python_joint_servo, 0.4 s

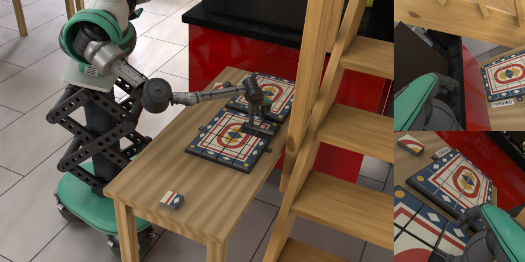R joints 69 27 -59 60 87 -64 -52, 628 -104 31, 1 0 -100, 33 94 0, 51, tips 15 13 125, 24 79 126, 6 79 126, -10 43 56, -22 42 51. L joints 85 61 -33 114 72 -107 39, 479 275 382, 0 0 -100, -100 0 0, 96, tips 15 12 123, 21 -106 124, 4 -106 125, -13 -107 122, -28 -104 102. Torso joints 211. Camera 624 -1619 1081, -12 79 -60, 99 15 1
right.servo_j([1.209, 0.463, -1.022, 1.048, 1.512, -1.124, -0.899])
right.gripper.move(0.051)
right.move_thumb(0.015, 0.013, 0.125)
right.move_index(0.024, 0.079, 0.126)
right.move_middle(0.006, 0.079, 0.126)
right.move_ring(-0.010, 0.043, 0.056)
right.move_little(-0.022, 0.042, 0.051)
left.servo_j([1.477, 1.059, -0.575, 1.995, 1.263, -1.866, 0.682])
left.gripper.move(0.096)
left.move_thumb(0.015, 0.012, 0.123)
left.move_index(0.021, -0.106, 0.124)
left.move_middle(0.004, -0.106, 0.125)
left.move_ring(-0.013, -0.107, 0.122)
left.move_little(-0.028, -0.104, 0.102)
torso.move(0.211)

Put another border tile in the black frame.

right.servo_j([1.205, 0.457, -1.021, 1.036, 1.511, -1.119, -0.909])
right.gripper.move(0.036)
right.move_thumb(0.016, 0.029, 0.123)
right.move_index(0.023, 0.071, 0.125)
right.move_middle(0.006, 0.071, 0.124)
right.move_ring(-0.011, 0.042, 0.056)
right.move_little(-0.021, 0.041, 0.051)
